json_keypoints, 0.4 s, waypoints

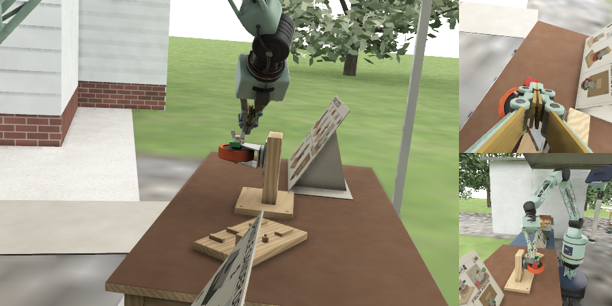R 962 257 211, 39 59 -71, 83 -56 0, 0. Base. Camera -33 -762 450, 66 72 -22, 74 -66 7
{"arm": {"points": [915.5, 186.7, 296.1, 954.0, 262.6, 211.0, 970.6, 251.4, 210.9]}, "base": [0.0, 0.0, 0.000]}

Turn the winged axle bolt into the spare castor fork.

{"arm": {"points": [903.2, 175.8, 295.2, 942.0, 251.4, 209.9, 958.6, 240.2, 209.8]}, "base": [0.0, -0.1, 0.000]}
